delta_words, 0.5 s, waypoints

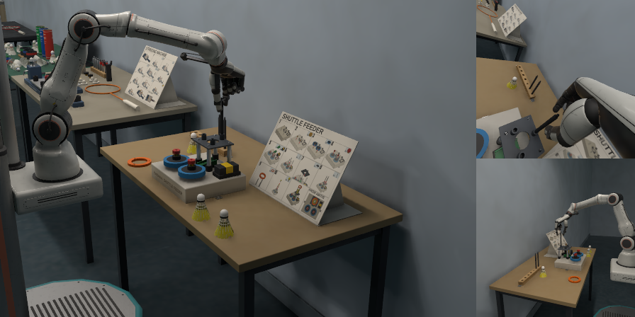R -59 577 2163, 0 100 9, 37 -9 93, 21, tips 21 37 177, 22 97 178, 9 62 105, -14 57 93, -30 56 84. Base. Camera 875, 0 35 94, 100 0 0

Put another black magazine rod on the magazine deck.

R left 5 up 50 away 63 tipnear 1 open 9t500494500i500505500m500500501r500500500l500499500 B500500500
